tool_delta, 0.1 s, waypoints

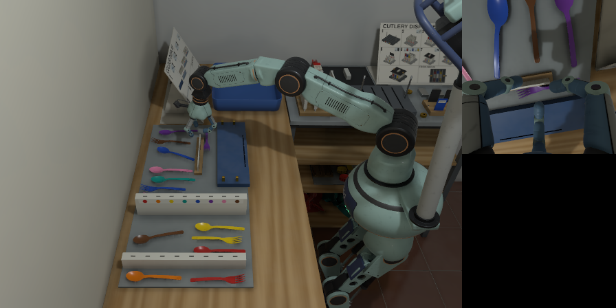R -113 1044 1368, -9 99 6, 63 1 78, 44, tips 0 -37 140, 23 13 133, -23 13 133. Base. Camera 1973, 1 65 76, 100 -2 0

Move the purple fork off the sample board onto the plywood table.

R502553518499494582485t500514493i496498500m504498500 B500500500
